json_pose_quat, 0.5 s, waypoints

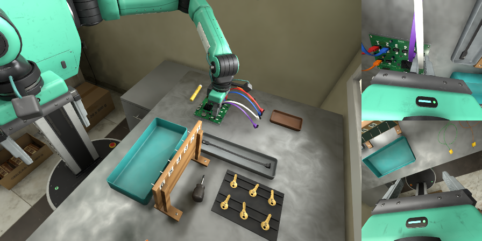R 489 -107 294, 0 0 -100, 0 -100 0, 110. L 585 396 50, -1 0 -100, 17 -98 0, 13. Base. Camera 838 -143 601, -44 54 -72, 78 63 0
{"right": {"position": [0.489, -0.107, 0.294], "rotation": [0.001, 1.000, 0.000, -0.001], "gripper": 0.110}, "left": {"position": [0.585, 0.396, 0.050], "rotation": [0.002, -0.996, -0.088, 0.003], "gripper": 0.013}, "base": [0.000, 0.000, 0.000]}

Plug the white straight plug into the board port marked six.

{"right": {"position": [0.489, -0.108, 0.294], "rotation": [0.001, 1.000, 0.000, 0.000]}, "left": {"position": [0.585, 0.395, 0.043], "rotation": [0.002, -0.996, -0.087, 0.002], "gripper": 0.000}}
